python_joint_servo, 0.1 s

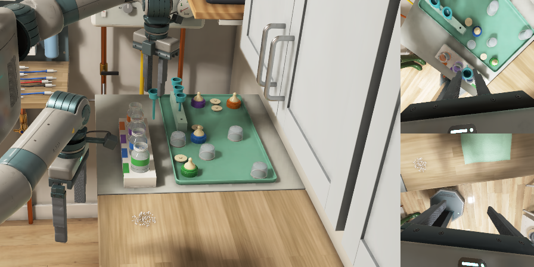R joints 93 63 -81 144 101 -96 82, 375 -281 183, 0 0 -100, 0 -100 0, 128. L joints 98 61 -83 130 -78 99 -45, 451 297 219, 1 1 -100, 90 -44 0, 35. Torso joints 770. Base. Camera 716 -1343 1052, -6 86 -51, 99 12 8
right.servo_j([1.626, 1.103, -1.409, 2.517, 1.757, -1.673, 1.426])
right.gripper.move(0.128)
left.servo_j([1.712, 1.060, -1.442, 2.274, -1.368, 1.723, -0.789])
left.gripper.move(0.035)
torso.move(0.770)
base.move(0.000, 0.000, 0.000)

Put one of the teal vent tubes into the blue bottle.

right.servo_j([1.626, 1.103, -1.408, 2.518, 1.757, -1.673, 1.427])
left.servo_j([1.740, 0.949, -1.449, 2.351, -1.322, 1.686, -0.600])
left.gripper.move(0.031)
